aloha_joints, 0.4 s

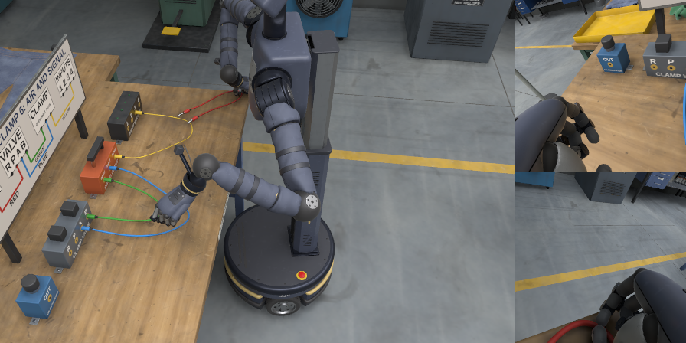R joints 59 70 -124 135 -129 93 53, 145 -380 -5, 13 -20 -97, -84 -55 0, 0, tips 18 37 106, 19 51 108, 7 45 63, -10 43 56, -22 42 51. L joints -24 54 44 127 52 -84 46, 401 480 217, 14 -19 -97, -82 -57 -1, 14, tips 17 -26 106, 17 -68 108, 6 -44 74, -10 -40 66, -22 -39 59. Torso joints 787. Base. Camera 218 1435 1366, -5 -70 -72, -100 8 0
[-0.423, 0.942, 0.770, 2.214, 0.916, -1.465, 0.809, 0.15, 0.017, -0.026, 0.106, 0.017, -0.068, 0.108, 0.006, -0.044, 0.074, -0.010, -0.040, 0.066, -0.022, -0.039, 0.059, 1.021, 1.230, -2.172, 2.361, -2.253, 1.627, 0.918, 0.00, 0.018, 0.037, 0.106, 0.019, 0.051, 0.108, 0.007, 0.045, 0.063, -0.010, 0.043, 0.056, -0.022, 0.042, 0.051, 0.787, 0.000, 0.000, 0.000]

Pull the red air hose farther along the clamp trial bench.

[-0.423, 0.943, 0.772, 2.214, 0.917, -1.467, 0.809, 0.15, 0.017, -0.026, 0.106, 0.017, -0.068, 0.108, 0.006, -0.044, 0.074, -0.010, -0.040, 0.066, -0.022, -0.039, 0.059, 1.043, 1.230, -2.193, 2.373, -2.250, 1.627, 0.924, 0.01, 0.017, 0.034, 0.105, 0.018, 0.061, 0.107, 0.006, 0.044, 0.071, -0.010, 0.042, 0.060, -0.021, 0.040, 0.056, 0.786, 0.000, 0.000, 0.000]
